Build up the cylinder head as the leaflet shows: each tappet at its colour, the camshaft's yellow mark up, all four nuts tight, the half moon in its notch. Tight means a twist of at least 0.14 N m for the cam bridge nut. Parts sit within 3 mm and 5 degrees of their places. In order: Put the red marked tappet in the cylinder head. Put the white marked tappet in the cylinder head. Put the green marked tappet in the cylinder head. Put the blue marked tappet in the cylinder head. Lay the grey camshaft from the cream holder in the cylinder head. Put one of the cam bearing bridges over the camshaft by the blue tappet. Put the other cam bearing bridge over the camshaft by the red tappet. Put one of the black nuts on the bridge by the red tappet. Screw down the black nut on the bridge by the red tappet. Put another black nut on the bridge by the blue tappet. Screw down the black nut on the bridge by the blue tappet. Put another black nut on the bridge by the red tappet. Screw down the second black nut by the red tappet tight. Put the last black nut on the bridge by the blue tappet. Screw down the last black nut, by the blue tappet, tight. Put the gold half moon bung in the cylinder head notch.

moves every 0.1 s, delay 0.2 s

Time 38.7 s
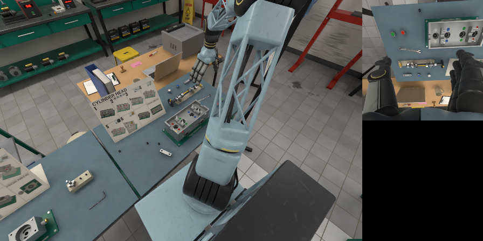C553 R543650455501600500421500439152t500408676i530590678m500590678r470590678e548524353

hold
R498500500
R497500501 B499500498
R495500502500499500500 B498500495
R494499503 B496500492
R492499504500499500500 B495500490
R489500504500499500500 B495500487
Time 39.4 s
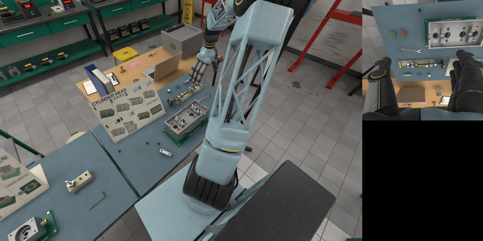C553 R541650455501600500421500438152t500408676i530590678m500590678r470590678e548525353

R485500505500498500500 B494500485
R481500506500498500500 B493500483
R478500506500497500500 B491500482
R475500507500497500500 B491500480
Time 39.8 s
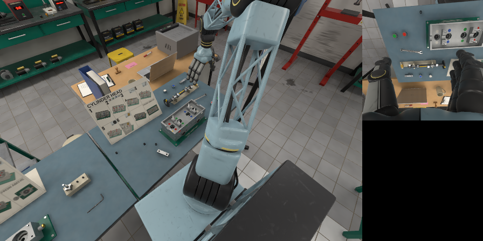C553 R537650457501600500422501437152t500408676i530590678m500590678r470590678e547525355

R472500507500497500500 B490500479
R470500507500496500500 B490500477
R468500506500496500500 B489500477
R467499506500496500500 B489500476
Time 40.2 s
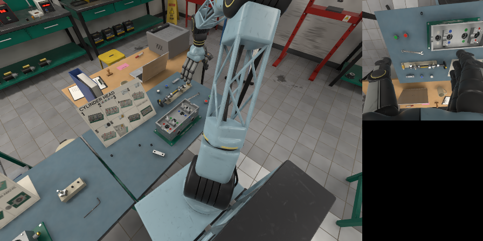C553 R527650460501600500425500434152t500408676i530590678m500590678r470590678e543527358

R464500506500495501500 B489500475
R463500505501495501500 B489500475
R463500504501495500500 B489500475
R462499503500495500500 B489500475
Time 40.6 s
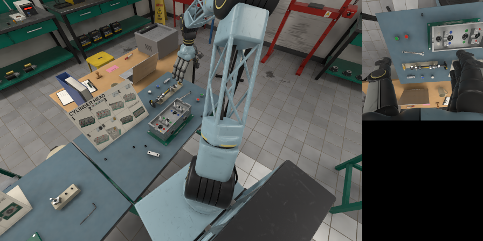C553 R513650463501600499429500429152t500408676i530590678m500590678r470590678e539529362

R462500503500495500500 B489500476
R463500503500495500500 B490500477
R464500501500496500500 B490500478
R465500500500496500500 B491500480
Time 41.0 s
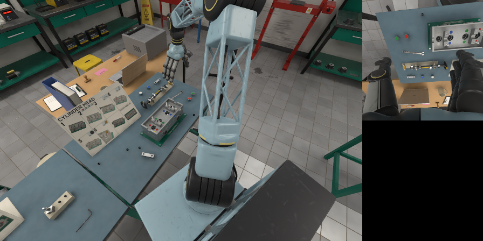C553 R495650465501600500435501424152t500408676i530590678m500590678r470590678e532531366

R467500498500496501500 B491500481
R469500498500496501500 B492500483
R472500498500496500500 B493500485
R474499498500496500500 B494500487
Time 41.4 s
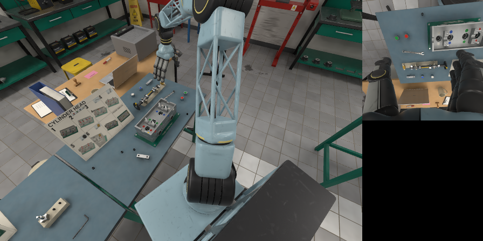C553 R482650465501600500439500421152t500408676i530590678m500590678r470590678e527533369

R477500497501497500500 B495500489
R481500497501497500500 B496500492
R484500496 B498500495
R487500497500498500500 B499500497
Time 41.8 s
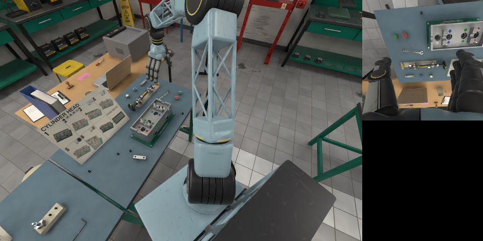C553 R472650464501600500443500418152t500408676i530590678m500590678r470590678e523534370

R491500497
R493500497
R495500498500499500500 B500500499
R495500498 B500500497
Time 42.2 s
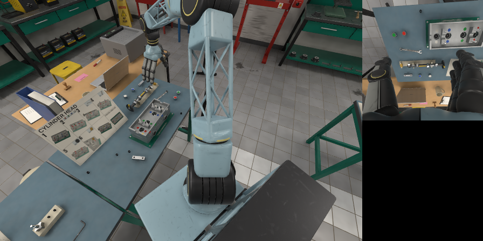C553 R466650463501600500446501416152t500408676i530590678m500590678r470590678e520534370

B500500496
R497500498 B500500495
R495500498500499500500 B500500494
R494500498 B500500493
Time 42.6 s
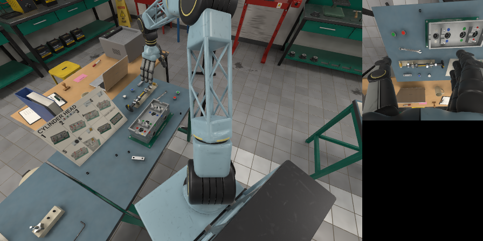C553 R464650462501600500447501415152t500408676i530590678m500590678r470590678e519534370

R493500498500499500500 B500500493
R492500497500499500500 B500500492
R490500496500498500500 B500500490
R490500495 B500500489
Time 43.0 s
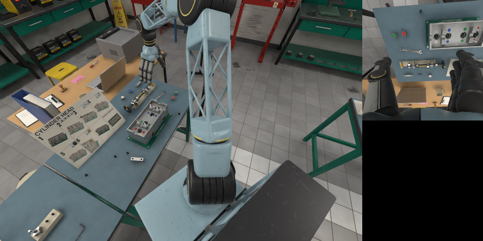C553 R462650461501600500448501415152t500408676i530590678m500590678r470590678e518534370

R489500495500498501500 B500500488
R487499494500498501500 B500500488
R486499493500498500500 B500500487
R485500493500498500500 B500500486
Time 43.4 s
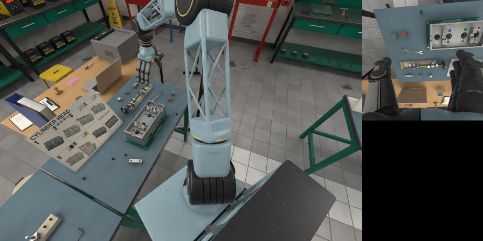C553 R457650460501600501450501414152t500408676i530590678m500590678r470590678e517534370

R484500493500497500500 B500500485
R483500492499497500500 B500500484
R482500491500497500500 B500500483
R481500490500497500500 B500500482
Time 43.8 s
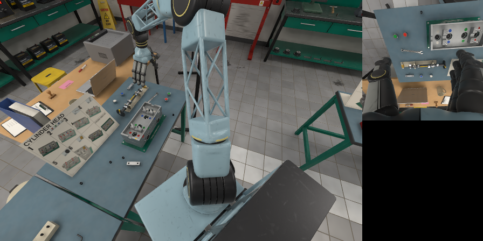C553 R450650457501600500453501412152t500408676i530590678m500590678r470590678e514535370

R480500489500497500500 B500500482
R478500489500496500500 B500500481
R477500488500496500500 B500500480
R478499487500496500500 B500500480
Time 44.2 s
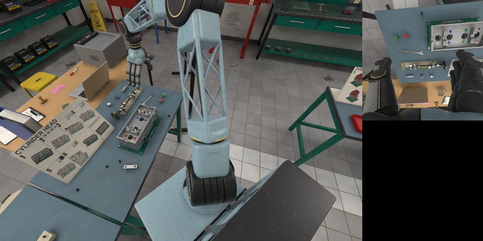C553 R443650453501600500456501410152t500408676i530590678m500590678r470590678e510535370

R478500486500496500500 B500500479
R476500486500496500500 B500500478
R475500485500496500500 B500500478
R475500484500496500500 B500500478
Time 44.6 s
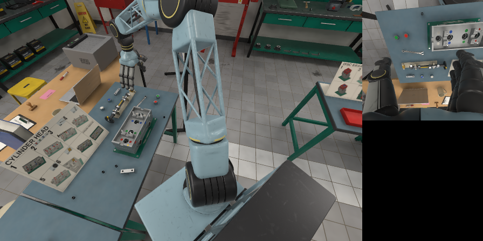C553 R432650447501600500463501407152t500408676i530590678m500590678r470590678e506535369

R475500482500496500500 B500500477
R475500483500496500500 B500500476
R475500482500495501500 B500500476
R474499481500495501500 B500500476
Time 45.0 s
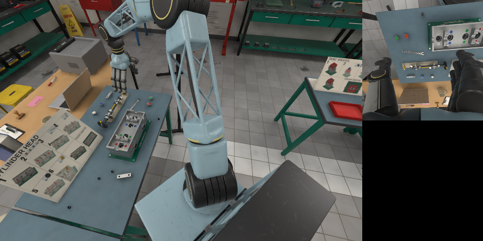C553 R423650441501600501467501406152t500408676i530590678m500590678r470590678e501535368

R474499479500495500500 B500500475
R474500479500495500500 B500500474
R474500479499495500500 B500500474
R474499478499495500500 B500500475
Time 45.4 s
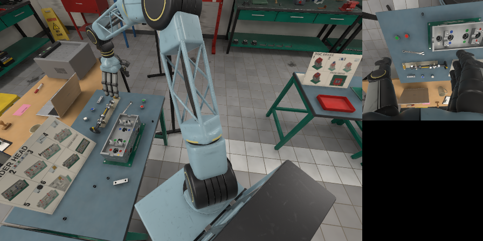C553 R411650432501600501475501403152t500408676i530590678m500590678r470590678e496535367

R473500476500495500500 B500500474
R474500475500495500500 B500500474
R475500475500495500500e489502498 B500500474
R475500475500495500500 B500500474
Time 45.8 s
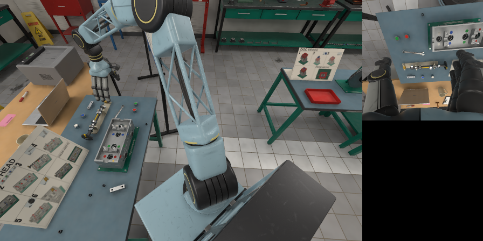C553 R400650423501600500482501402152t500408676i530590678m500590678r470590678e490536365

R475500475500495500500 B500500473
R475500474500495500500 B500500473
R476500473500494501500 B500500473
R477500472500494501500 B500500474
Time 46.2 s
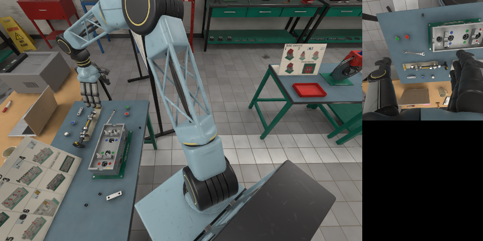C553 R389650413501600501489501401152t500408676i530590678m500590678r470590678e485537364

R477499471500495500500 B500500474
R477500471500495500500 B500500474
R477500471500495500500 B500500474
R479500472499495500500 B500500474
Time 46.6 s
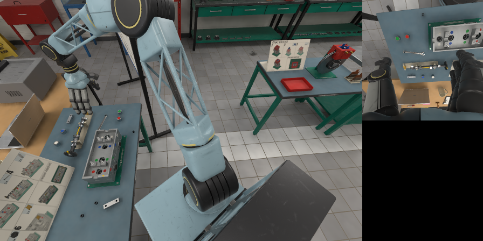C553 R380650403501600501496501400152t500408676i530590678m500590678r470590678e480537361

R480499471499495500500 B500500474
R481500471500494500500 B500500474
R481500471500495500500 B500500475
R481500470500495500500 B500500476
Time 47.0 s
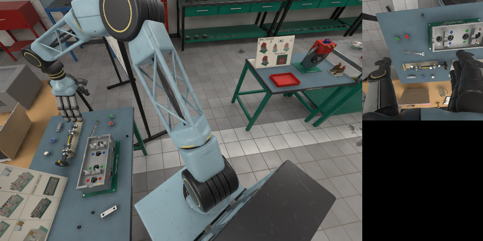C553 R370650389501600500504500400152t500408676i530590678m500590678r470590678e474538358

R482500470500495500500 B500500476
R483499470500495501500 B500500476
R484499471500495501500 B500500476
R485499471500495500500 B500500477
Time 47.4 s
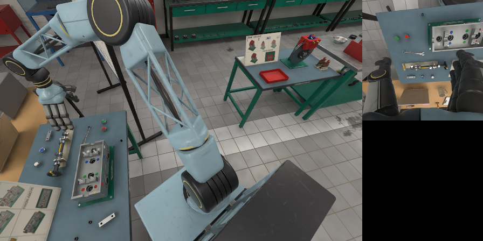C553 R362650377501600501512501401152t500408676i530590678m500590678r470590678e468538354

R485500471500495500500 B500500478
R486500471500495500500 B500500478
R488500472500496500500 B500500479
R489500473500496500500 B500500479
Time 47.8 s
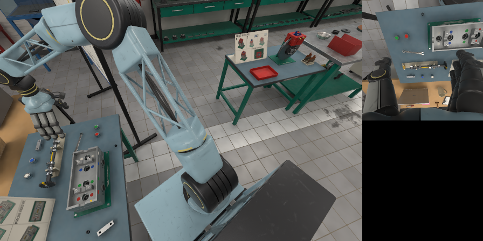C553 R355650365500600501519501402152t500408676i530590678m500590678r470590678e464539351

R489500473499496500500 B500500480
R489500474499496500500 B500500481
R490500474500496500500 B500500482
R490500474500496500500 B500500482
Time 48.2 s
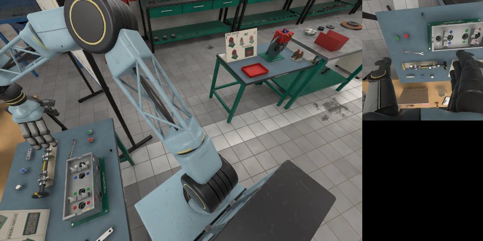C553 R351650353501600501525500403152t500408676i530590678m500590678r470590678e459540348

R491499475500496500500 B500500483
R493500478500496500500 B499500484
R493500478500496500500 B500500484
R494499478500497501500 B500500485
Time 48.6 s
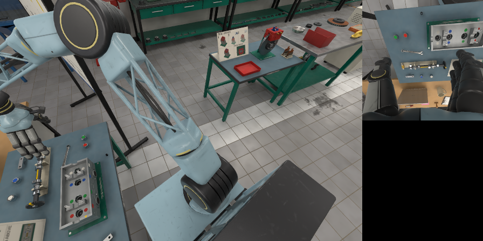C553 R347650344501600501530500405152t500408676i530590678m500590678r470590678e456540344

R494499480500497501500 B500500486
R495500480500497500500 B500500487
R495500480500497500500 B500500488
R495500483500497500500 B500500489
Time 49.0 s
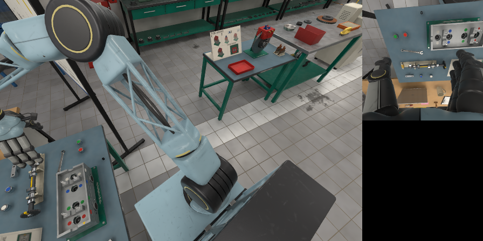C553 R344650335500600501534501406152t500408676i530590678m500590678r470590678e453540341

R496500484 B500500490
R497499485500498500500 B500500491
R497500486499498500500 B500500492
R497500487499498500500 B500500493
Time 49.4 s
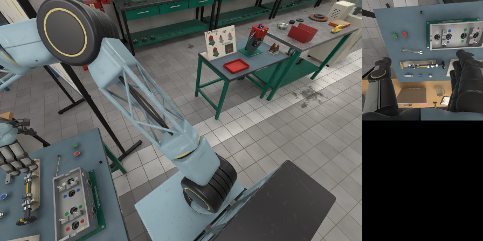C553 R341650327500600501538501408152t500408676i530590678m500590678r470590678e450541338

R497500489500498500500 B500500494
R498500490 B500500494
R498500491500499500500 B500500495
R499499493500499500500 B500500497
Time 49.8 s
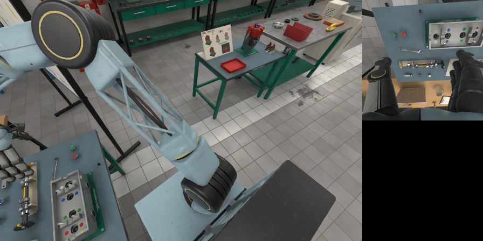C553 R340650322500600501541500409152t500408676i530590678m500590678r470590678e449541337

R499499494 B500500498
R499500494500499500500
R500500498
R501500501 B501500500
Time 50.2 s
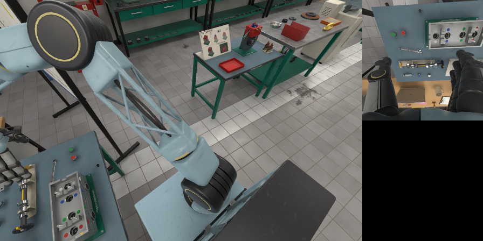C553 R340650319500600501542501409152t500408676i530590678m500590678r470590678e448542336

R502500499 B502500500
R503500497 B503500500
R503500496 B504500500
R504499496 B506500500
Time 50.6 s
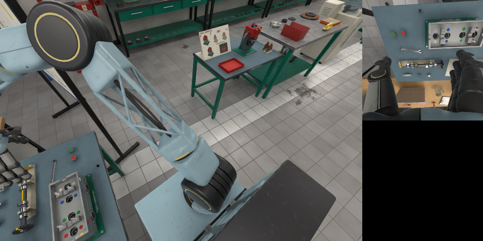C553 R340650318500600501542501409152t500408676i530590678m500590678r470590678e448541335

R504500495 B507500500
R505500494 B508500500
R506499493 B509500500
R506499492 B510500501
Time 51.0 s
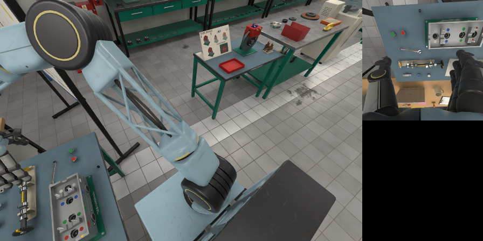C553 R341650316500600501543501409152t500408676i530590678m500590678r470590678e449540335

R507500492 B511500501
R508501490 B512500500
R508500490 B513500500
R509500490 B514500500
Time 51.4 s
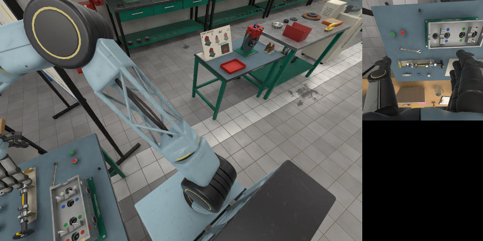C553 R344650313500600501542501409152t500408676i530590678m500590678r470590678e450539333

R509499489e505496499 B514500500
R509499489 B515500500
R510500489 B516500500
R510500487 B516500500
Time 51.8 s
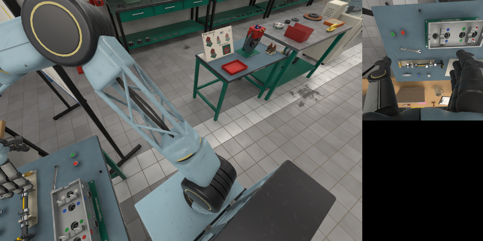C553 R348650308500600501542501409152t500408676i530590678m500590678r470590678e452536333

R511500486 B516500500
R511499486 B517500500
R511500487 B518500500
R510501488 B518500500
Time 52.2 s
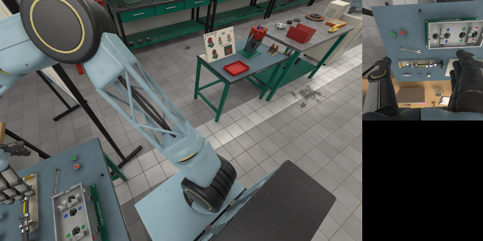C553 R352649302500600501543501410152t500408676i530590678m500590678r470590678e454533331

R511500486 B518500500
R512499486 B518500500
R511500486 B518500500
R511500487 B518500500
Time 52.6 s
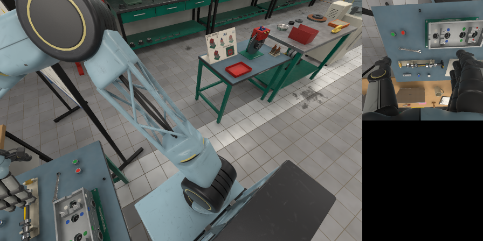C553 R356650297500600501543501410152t500408676i530590678m500590678r470590678e456531328

R511499486 B518500500
R511499486 B517500500
R511500487 B517500500
R510500487 B517500500
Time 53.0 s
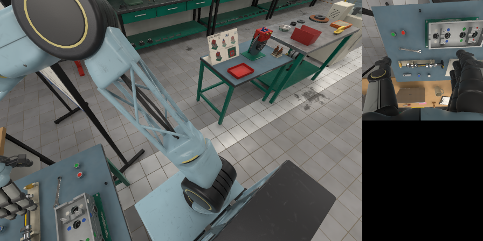C553 R360649291500600501543501410152t500408676i530590678m500590678r470590678e459528325

R510500487 B516500500
R509500488 B515500500
R510500488 B515500500
R509500490 B515500500
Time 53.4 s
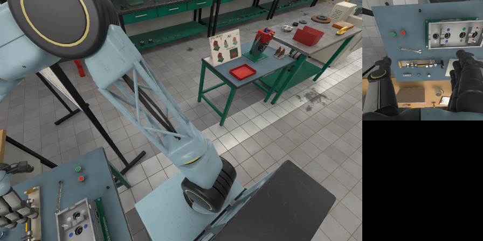C553 R364650286500600501543501410152t500408676i530590678m500590678r470590678e461527323

R508500491 B514500500
R508500490 B513500500
R508499490 B512500500
R507499491 B511500500
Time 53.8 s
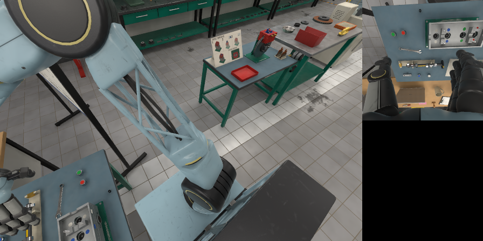C553 R367650281500600501543501410152t500408676i530590678m500590678r470590678e462525320

R506500493 B510500500
R506500493 B509500500
R505500494 B508500500
R505500494 B507500500
